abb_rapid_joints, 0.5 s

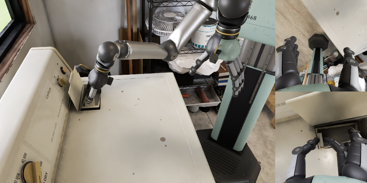R joints 31 17 13 82 -26 -92 150, 669 -478 46, 32 -27 -91, -79 -61 -10, 7, tips 0 -14 144, 23 78 145, 0 11 147, -23 77 145. L joints 126 2 -113 87 -70 37 -96, 517 -35 257, 0 0 -100, 0 -100 0, 126, tips 0 76 145, 23 -74 147, 0 -74 147, -23 -74 147. Torso joints 809. Camera 1106 120 660, -61 -48 -63, -61 79 0
T_ROB_R: MoveAbsJ [30.5,17.3,13.4,81.6,-25.7,-92.5,150.1], vmax, fine, tool0;
T_ROB_R: g_MoveTo 7.3;
T_ROB_R: Set_thumb [0.0,-14.0,144.3];
T_ROB_R: Set_index [23.0,77.9,144.8];
T_ROB_R: Set_middle [0.0,11.0,146.7];
T_ROB_R: Set_ring [-23.0,77.3,145.1];
T_ROB_L: MoveAbsJ [126.5,1.6,-113.0,86.9,-70.4,37.4,-95.6], vmax, fine, tool0;
T_ROB_L: g_MoveTo 126.1;
T_ROB_L: Set_thumb [0.0,75.7,144.9];
T_ROB_L: Set_index [23.0,-74.0,146.6];
T_ROB_L: Set_middle [0.0,-74.0,146.6];
T_ROB_L: Set_ring [-23.0,-74.0,146.6];
Set_torso [809.0];

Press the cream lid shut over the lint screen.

T_ROB_R: MoveAbsJ [39.9,15.6,15.8,77.6,-0.8,-102.4,153.4], vmax, fine, tool0;
T_ROB_R: g_MoveTo 26.8;
T_ROB_R: Set_thumb [0.0,-23.3,144.4];
T_ROB_R: Set_index [23.0,99.3,131.8];
T_ROB_R: Set_middle [0.0,21.1,146.8];
T_ROB_R: Set_ring [-23.0,102.1,130.3];
T_ROB_L: MoveAbsJ [126.3,1.6,-113.0,87.0,-70.3,37.2,-95.5], vmax, fine, tool0;
Set_torso [810.3];
